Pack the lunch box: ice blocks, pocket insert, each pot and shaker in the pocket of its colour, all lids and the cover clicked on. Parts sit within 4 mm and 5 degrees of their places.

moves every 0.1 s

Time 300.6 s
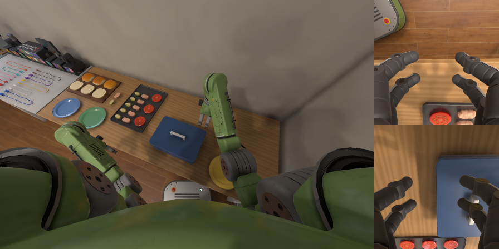C560 R527651342499600499461499408063t519460646i518539647m482539647r482461647e543613271 L387675303500600500409500541049t519532647i518468647m482468647r482532646e442633253 E500560

hold
hold
hold
hold
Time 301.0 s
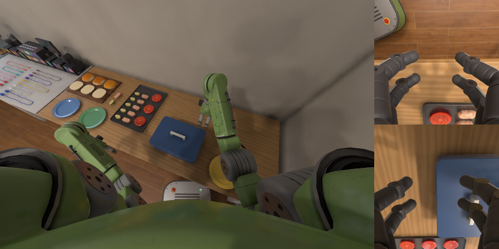C560 R527651342499600499461499408063t519460646i518539647m482539647r482461647e543613271 L387675303500600500409500541049t519532647i518468647m482468647r482532646e442633253 E500560

hold
hold
hold
hold
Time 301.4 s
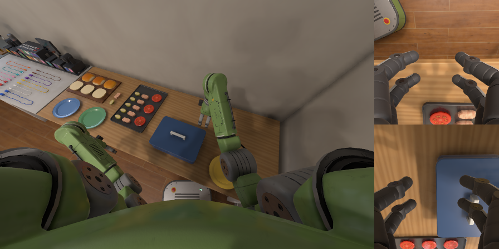C560 R527651342499600499461499408063t519460646i518539647m482539647r482461647e543613271 L387675303500600500409500541049t519532647i518468647m482468647r482532646e442633253 E500560

done
